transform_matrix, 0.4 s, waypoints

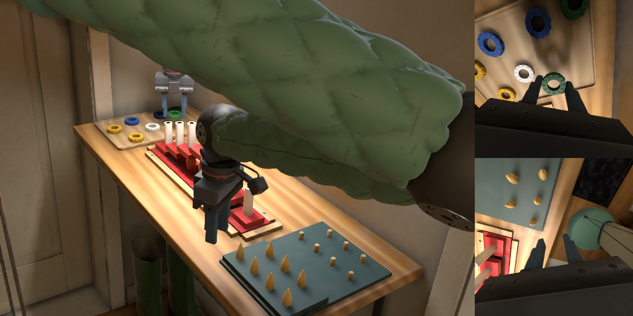R 453 -292 105, -1 0 -100, -97 -23 1, 35. L 876 238 58, -1 -1 -100, 68 -74 0, 44. Base. Camera -170 -800 684, 71 53 -47, 62 -78 5
right matrix: 0.227 -0.974 -0.008 0.453 -0.974 -0.227 0.003 -0.292 -0.005 0.007 -1.000 0.105; gripper: 0.035
left matrix: 0.737 0.676 -0.009 0.876 0.676 -0.737 -0.006 0.238 -0.010 -0.002 -1.000 0.058; gripper: 0.044
base: 0.000 0.000 0.000

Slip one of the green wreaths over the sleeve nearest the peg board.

right matrix: 0.227 -0.974 -0.007 0.453 -0.974 -0.227 0.003 -0.292 -0.005 0.006 -1.000 0.105
left matrix: 0.711 0.683 0.170 0.771 0.664 -0.731 0.159 0.160 0.232 0.000 -0.973 0.125; gripper: 0.042
